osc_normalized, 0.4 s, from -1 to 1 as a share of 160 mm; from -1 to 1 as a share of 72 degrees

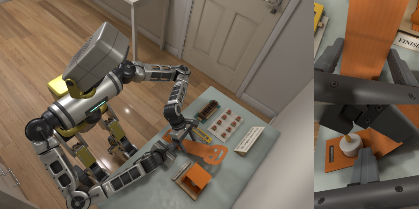R 420 175 16, 2 87 -49, 100 -2 0, 0. L 477 214 44, 60 3 -80, 5 -100 0, 71. Base. Camera 604 -254 944, -35 48 -80, 75 66 7

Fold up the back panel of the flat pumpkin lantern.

[0.000, 0.000, 0.000, 0.000, 0.000, 0.000, 1.00, -0.075, -0.002, 0.056, 0.009, -0.202, -0.003, -0.22, 0.000, 0.000, 0.000]
